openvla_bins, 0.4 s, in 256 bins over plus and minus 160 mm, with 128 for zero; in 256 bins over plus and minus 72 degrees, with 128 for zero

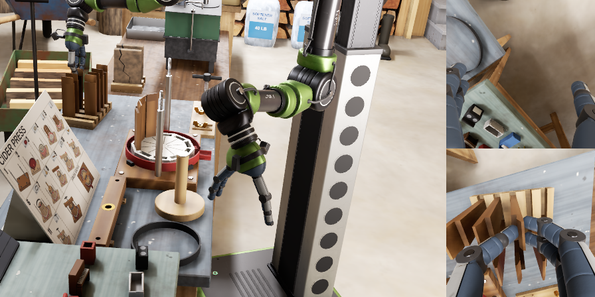R -507 -272 2108, -7 85 52, 17 -50 85, 3, tips 0 -10 146, 12 10 147, -12 10 147. L 39 123 1323, -8 89 45, 77 34 -54, 126, tips 0 75 145, 12 -74 147, -12 -74 147. Base. Camera 905, 8 -89 -44

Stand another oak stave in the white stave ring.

123 96 114 130 126 131 0 128 139 121 128 118 123 128 119 123 128 128 128 128 128 128 255 128 128 128 128 128 128 128 128 128 128 128 128
